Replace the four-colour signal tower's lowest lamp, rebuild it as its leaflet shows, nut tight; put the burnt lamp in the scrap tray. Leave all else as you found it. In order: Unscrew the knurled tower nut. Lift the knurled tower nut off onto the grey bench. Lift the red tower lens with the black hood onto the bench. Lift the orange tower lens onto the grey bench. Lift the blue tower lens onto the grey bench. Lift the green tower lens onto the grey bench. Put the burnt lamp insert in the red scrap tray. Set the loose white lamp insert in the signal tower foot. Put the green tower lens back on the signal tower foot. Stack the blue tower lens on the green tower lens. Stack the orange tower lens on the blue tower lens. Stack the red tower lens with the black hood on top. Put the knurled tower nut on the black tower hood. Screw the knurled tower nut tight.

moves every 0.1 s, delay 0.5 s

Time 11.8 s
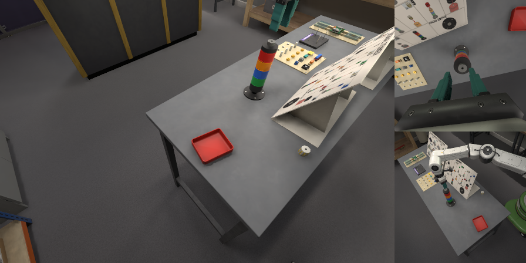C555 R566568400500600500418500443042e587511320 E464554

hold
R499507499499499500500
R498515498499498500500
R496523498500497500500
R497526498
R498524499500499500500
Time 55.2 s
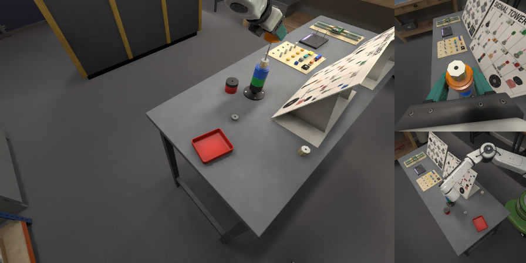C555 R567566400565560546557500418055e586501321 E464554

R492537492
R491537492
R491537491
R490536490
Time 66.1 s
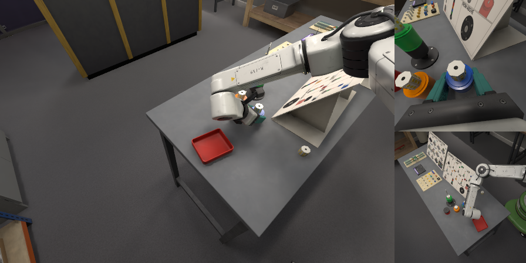C555 R563629364568560542552500415055e582538325 E464554

hold
hold
R498493499
R496485498
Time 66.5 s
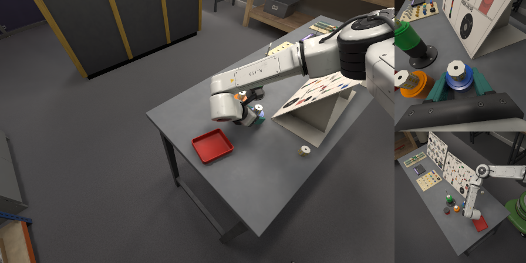C555 R562630364569560541552500414056e582539325 E464554

R493472497
R492463498
R492463509
R493470523500499499500
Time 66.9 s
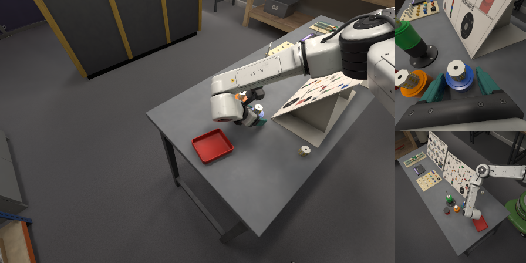C555 R562630364568561542553500415072e582539325 E464554

R495478540500498499500
R497485551500497500500
R499491554500497500500
R501496550501497500500
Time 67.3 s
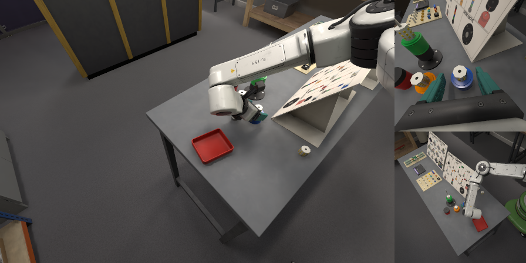C555 R559617364567561542553500415072e583529326 E464554

R511504542
R521510533500498500500
R523513523
R521512516
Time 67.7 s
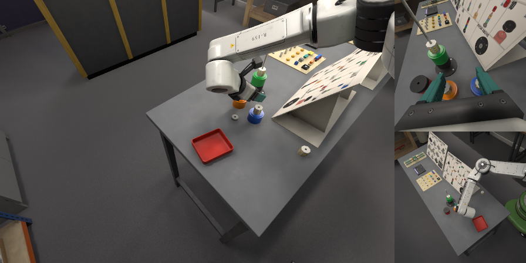C555 R558610379567560543555500416072e580525327 E464554

R517510511
R513507507501500500476
R507503504
R502501502
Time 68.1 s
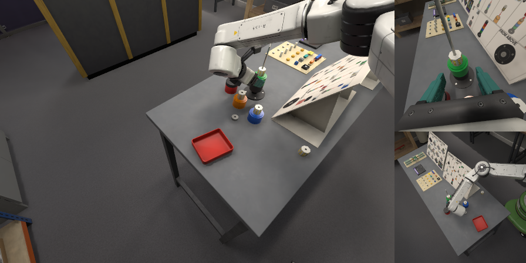C555 R563611398566560545557499418072e577530327 E464554

hold
hold
hold
hold
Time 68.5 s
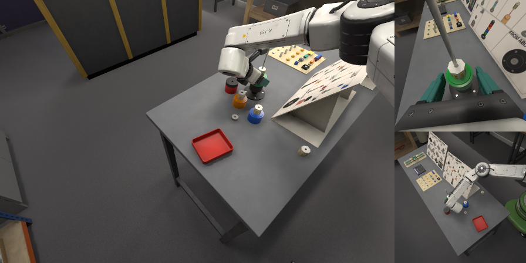C555 R569615402566560546557500418072e579532327 E464554

R500493499500500501492
R500484499
R501470500500500500500
R500460500
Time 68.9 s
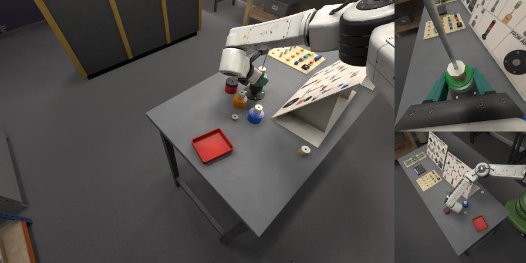C555 R570615403566560546557500418055e579533327 E464554

R500451500
R500447500
R500446500
R500446500
